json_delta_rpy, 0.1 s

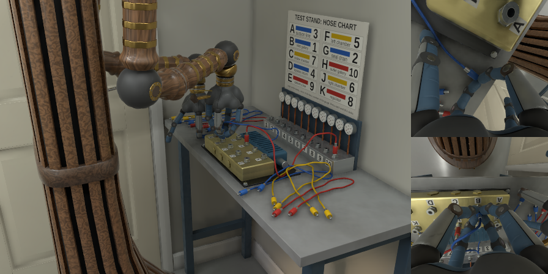R 386 56 934, 1 11 -99, 71 70 9, 8, tips 0 -14 178, 14 0 178, 0 13 179, -14 1 179. L 363 226 853, -4 -12 -99, -33 -94 12, 0, tips 0 9 160, 126 0 173, 0 -9 160, -118 0 176. Camera -202 -1204 1485, 35 86 -38, 92 -39 -3

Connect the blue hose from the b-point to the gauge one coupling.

{"right": {"grip": 0.00, "thumb": {"thumb_x": 0.0, "thumb_y": -9.1, "thumb_z": 5.1}, "index": {"index_x": 10.1, "index_y": 0.0, "index_z": 7.1}, "middle": {"middle_x": 0.0, "middle_y": 11.1, "middle_z": 8.1}, "ring": {"ring_x": -10.1, "ring_y": 0.0, "ring_z": 8.1}}, "left": {"position": {"x": 0.4, "y": -1.4, "z": 10.0}}}
